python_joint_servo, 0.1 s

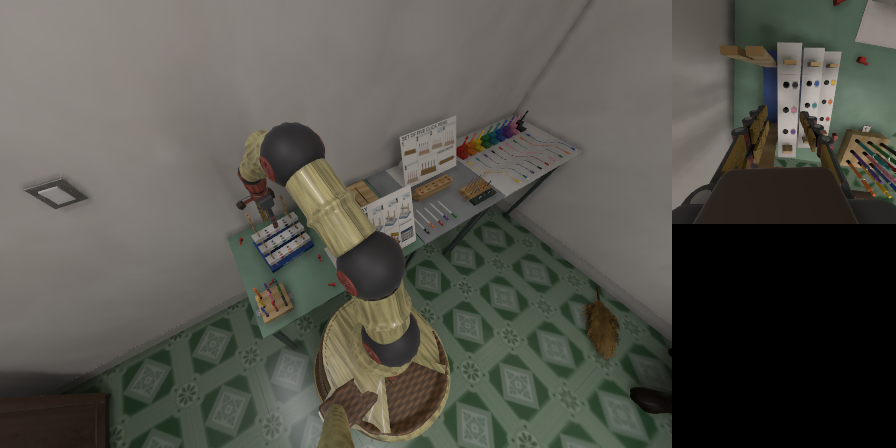R joints -5 26 28 80 -1 45 89, 664 50 178, 1 -1 -100, -99 -11 -1, 52. Torso joints 249. Camera 36 150 969, 46 -33 -82, -58 -82 0
arm.servo_j([-0.082, 0.455, 0.490, 1.403, -0.014, 0.779, 1.548])
arm.gripper.move(0.052)
torso.move(0.249)

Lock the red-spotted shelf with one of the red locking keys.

arm.servo_j([-0.112, 0.521, 0.447, 1.317, -0.004, 0.847, 1.345])
arm.gripper.move(0.026)
